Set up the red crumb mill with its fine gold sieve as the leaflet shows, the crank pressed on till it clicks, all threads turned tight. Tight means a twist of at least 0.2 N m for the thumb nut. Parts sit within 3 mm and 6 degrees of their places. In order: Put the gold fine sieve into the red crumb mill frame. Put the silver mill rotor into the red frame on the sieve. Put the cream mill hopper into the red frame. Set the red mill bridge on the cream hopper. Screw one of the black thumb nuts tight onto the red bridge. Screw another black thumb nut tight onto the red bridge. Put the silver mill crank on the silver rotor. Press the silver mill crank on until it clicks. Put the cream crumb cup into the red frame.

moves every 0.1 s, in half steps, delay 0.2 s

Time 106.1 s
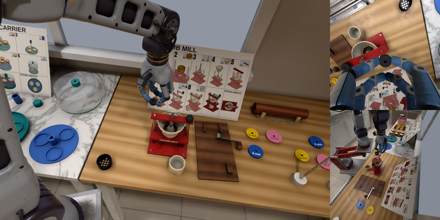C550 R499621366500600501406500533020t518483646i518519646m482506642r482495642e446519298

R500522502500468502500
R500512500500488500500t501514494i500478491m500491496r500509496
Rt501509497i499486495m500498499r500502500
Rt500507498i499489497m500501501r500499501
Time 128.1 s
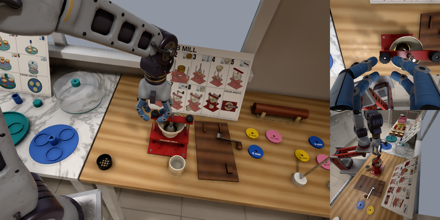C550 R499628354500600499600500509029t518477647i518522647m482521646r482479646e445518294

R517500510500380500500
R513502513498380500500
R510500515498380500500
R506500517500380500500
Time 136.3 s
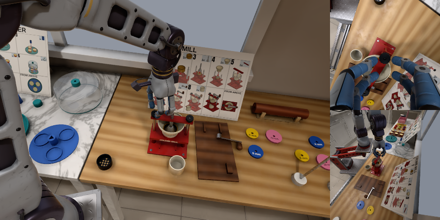C550 R503628361500600499442501581028t519478647i518522646m482522647r482478646e449519299

R483508506500380500500
R482510502500380500500
R482512498500380500500
R482510496500380500500
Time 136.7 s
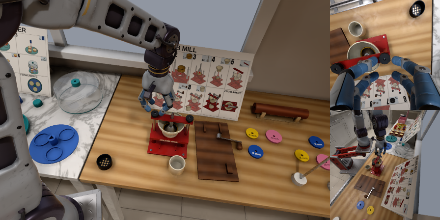C550 R500629363500600499401500511028t519478647i518522646m482522647r482478646e448519300

R485510494500388500500
R488506495500426500500
hold
R500500500500494500500
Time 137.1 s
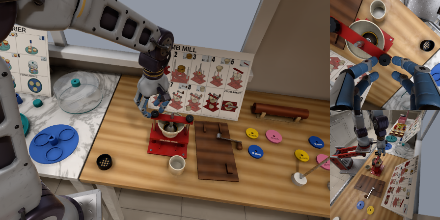C550 R496631362500600499422500437028t519478647i518522646m482522647r482478646e447519299

hold
hold
hold
R500500500500508500500t500504500i500497500m500496500r500503500
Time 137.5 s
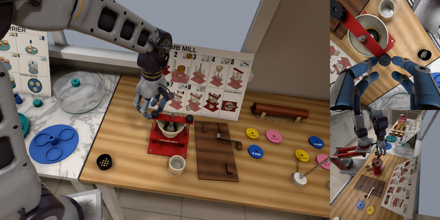C550 R496631362500600499426500432028t519478647i518522646m482522647r482478646e447519299

R502500500500522500500t500506500i500496500m500495500r500504500
R508500505500556500500t500506500i500496500m500495500r500504500
R514500505500590500500t500501499i500496500m500495500r500504500
R516500504500608500500i500501500m500495500r500504500
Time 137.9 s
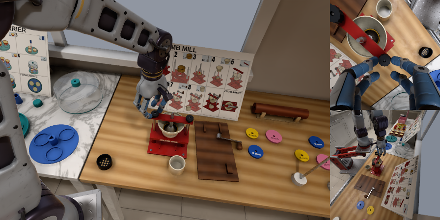C550 R497631363500600499416500446023t519480648i518520647m482518647r482481646e447519299

R516500502500612500500r500504500
R516500498500614500500t500509497i500490497m500492497r500508497
R517500496500614500500t500523490i500469485m500473485r500527486
R515500492500612500500t500535481i500455471m500459471r500540472
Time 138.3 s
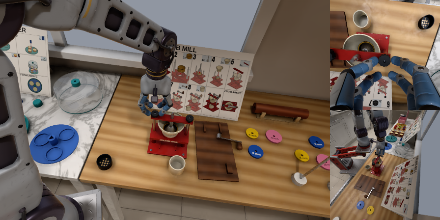C550 R500631363500600499402500520023t519480647i518519646m482513646r482486646e449520301

R513500489500612500500t500537477i500451464m500462469r500537470
R511500487500614500500t500537477m500464471r500536472
R508498485500614500500i500451465
R506498485500612498500t500536478
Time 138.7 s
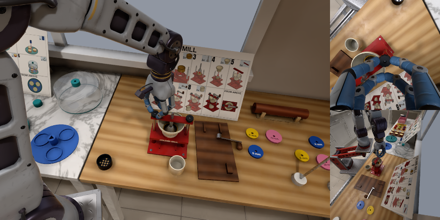C550 R502631361500600499437500578019t518483646i518518646m482504642r482495642e450520301

R502498484500612498500
R498498484500614500500
R496498483500610500500
R495498485500596500500
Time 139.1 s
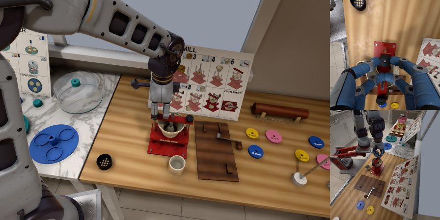C550 R503631358500600499521501598019t518483646i518518646m482504642r482495642e449519298

R495498489500580500500
R493498491500572500500
R493498491500568500500
R491498493500568500500
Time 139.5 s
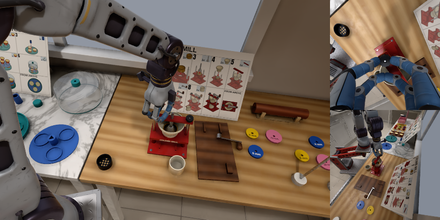C550 R502631356500600499572501569019t518483646i518518646m482504642r482495642e448519297

R491498493500568500500
R490498495500568500500
R490498495500568500500
R490498497500568500500
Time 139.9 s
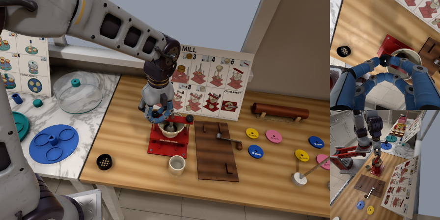C550 R500631355500600499596500528019t518483646i518518646m482504642r482495642e446518296

R488498497500570500500
R488498499500570500500
R490498501500566500500
R492498499500552500500
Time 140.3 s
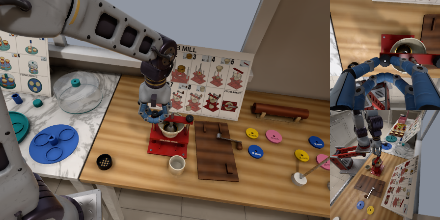C550 R498631355500600499598500481019t517483646i518518646m482504642r482495642e445518295

R494498499500536500500
R500500500500498500500
hold
R502500498500490500500
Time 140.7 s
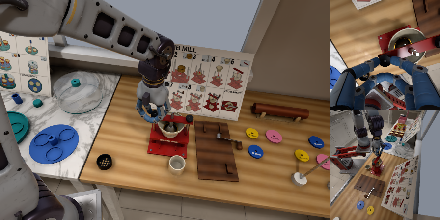C550 R497631355500600499592500460019t517483646i518518646m482504642r482495642e445518295

Rt502536478i499451464
Ri499451464
R500498500t501531483i499456472m500468477r500532478
R500486500t500514494i499479491m500485492r500515492
R500470500t499500500i500499500m500499500r500501500
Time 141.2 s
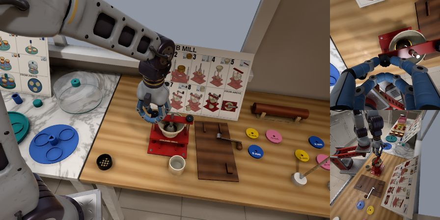C550 R497631355500600499593500464019t518483646i518518646m482504642r482495642e445518295

R504450500500490500500t500499500i500500499m500501500r500500499
R510442499500474502500i500505501m500501500r500499500
R544456503502460502500t500495501i500506502m500509502r500492502
R582478505502452502500t501497501i500503501m500511503r500490503
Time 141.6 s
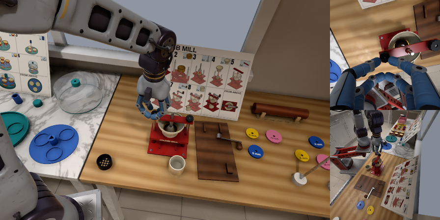C550 R498623355500600499596500472018t518483646i518517645m482506643r482492642e443517292

R612500508502452502500t501499501m500511503r500490503
R618506506500458500500m500507502
R618512506500460500500m500504501r500496501
R618512508502456500500r500498501
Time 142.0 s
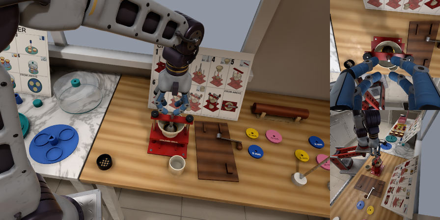C550 R518621356498600500600502503023t518480647i518520646m482517646r482482646e454520299

R618512508502452500500t500499500
R618512506502450500500
R618514506502450498500m500501500
R618514506502452498500
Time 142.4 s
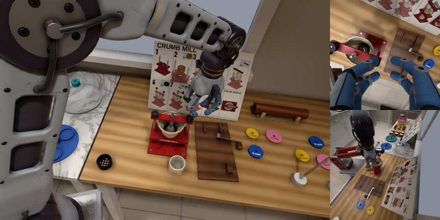C550 R541623358497600501594503535024t519480647i518520646m482519646r482480646e471528306

R614520508504450500500
R612532508504446500500
R598556506504440498500
R582576507504436498500
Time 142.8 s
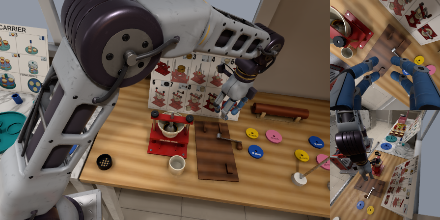C550 R565627359496600502575502566024t519480647i518520646m482520646r482480647e489540312

R558596504504438498500
R536608502504442498500
R514606499504450498500
R506596501502460498500
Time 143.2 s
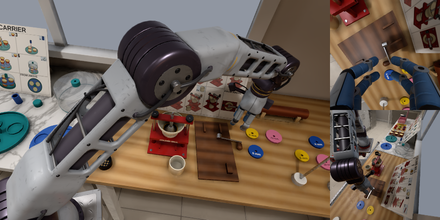C550 R578645361495600503541500591024t519480647i518520646m482520646r482480647e502553316

R500572500502470498500
R500548500502480500500
R500524500502490500500
hold
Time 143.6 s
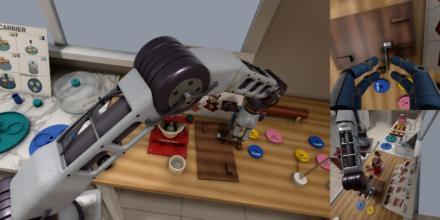C550 R578661360494600503519498598024t519480647i518520646m482520646r482480647e506558318

hold
hold
hold
R500512502t500503500i500498500m500498500r500503500
R500524504t500504499i500496499m500496499r500505499
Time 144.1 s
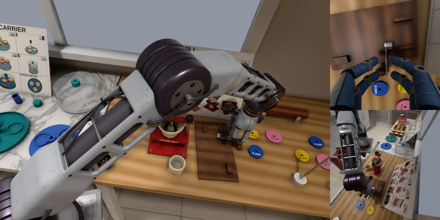C550 R578662361494600504518498598024t519480647i518520646m482520646r482480647e506559318

R499536506t500516494i500479491m500478491r500522491
R500538504t500502500i500499500m500498500r500502500
R498538502t500505499i500493498m500493498r500507498
R498528502t500494503i500508505m500508504r500491504
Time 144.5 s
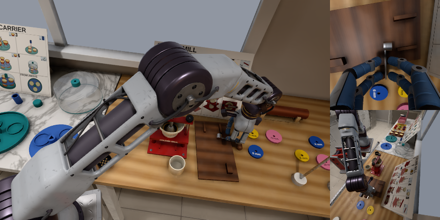C550 R578668361494600504518498598001t519490644i518508642m482508642r482493642e508562320

R500514502i500505503
R500506500
Rm500503501
hold
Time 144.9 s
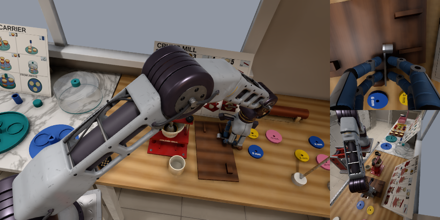C550 R578672362494600504518498598014t519485646i518515647m482515646r482485646e509563320

hold
Rt500503500i500496500m500497500r500503500
Rt500505500i500495500m500496500r500504500
Ri500495500m500496500r500504500
Rt500505500i500494500m500495500r500505500
Rt500505500i500495500m500496500r500504500
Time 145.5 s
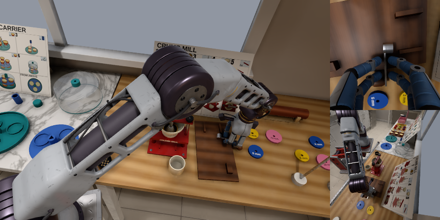C550 R578672362494600504518498598008t519488646i518512647m482513646r482487646e509563320

Rt500505500i500494500m500495500r500505500
Rt500499500i500499499m500498500r500505500
Rt500502500i500497499r500501500
Rt500516492i500477488m500480489r500519489
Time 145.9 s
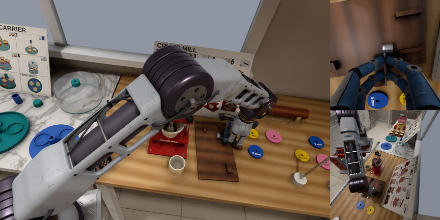C550 R578672362494600504518498598001t519492647i518509648m482510647r482491647e509563320

Rt500529482i500461473m500462474r500536474
Rt500536473i500452458m500453460r500546460
Ri500452458r500544462
hold
